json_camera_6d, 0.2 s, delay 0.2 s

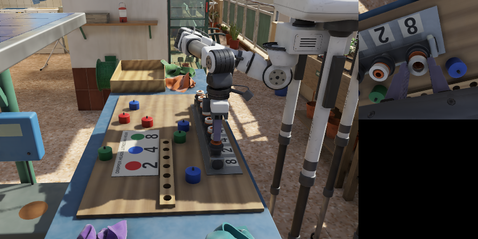R 113 44 920, 0 91 42, -1 42 -91, 31. Base. Camera 548, 0 -91 -42
{"arm": {"position": [0.113, 0.044, 0.920], "rotation": [1.000, 0.001, -0.011, -0.010, 0.419, -0.908], "gripper": 0.031}, "base": [0.000, 0.000, 0.000]}

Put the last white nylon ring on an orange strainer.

{"arm": {"position": [0.113, 0.055, 0.926], "rotation": [1.000, 0.002, -0.011, -0.011, 0.419, -0.908], "gripper": 0.025}, "base": [0.000, 0.000, 0.000]}
